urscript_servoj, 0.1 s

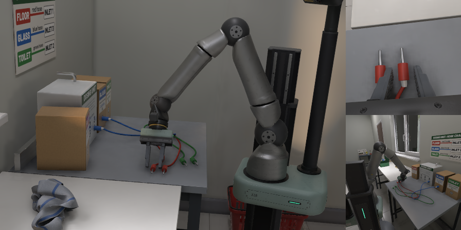R joints 92 20 19 125 44 44 -123, 265 -359 19, 56 13 -82, 23 -97 0, 34. Torso joints 333. Base. Camera 1587 113 615, -91 -29 -28, -31 95 6
servoj([1.6076, 0.3480, 0.3265, 2.1822, 0.7746, 0.7665, -2.1381])
rq_move(177)
set_torso([0.333])
set_base([0.000, 0.000, 0.0000])

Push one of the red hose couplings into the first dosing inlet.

servoj([1.6080, 0.3498, 0.3269, 2.1832, 0.7758, 0.7643, -2.1405])
rq_move(255)
set_base([0.000, 0.000, 0.0003])
